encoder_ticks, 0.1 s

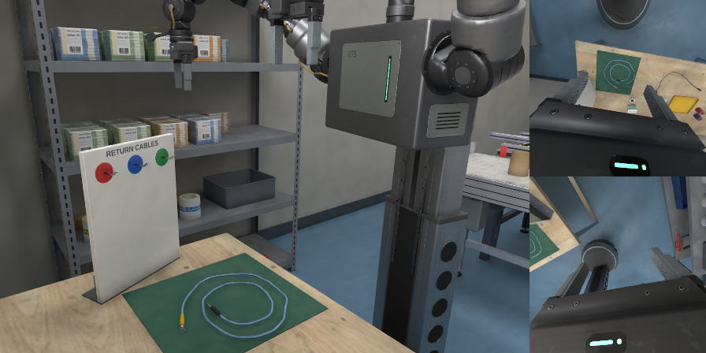R joints -36 140 41 100 -75 36 138, 497 -391 383, 0 0 -100, 0 -100 0, 110. L joints 157 12 -122 116 -45 52 -153, 385 92 459, 0 0 -100, -17 99 0, 99. Torso joints 818. Base. Camera 757 786 451, -39 -87 -28, -91 41 1
1636,3645,2519,3191,1200,2461,3622,110,3830,2179,663,3365,1536,2641,305,99,818,0,0,2048

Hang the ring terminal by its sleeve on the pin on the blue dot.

1635,3645,2519,3190,1200,2461,3622,110,3750,2185,667,3344,1469,2587,530,59,818,0,0,2048
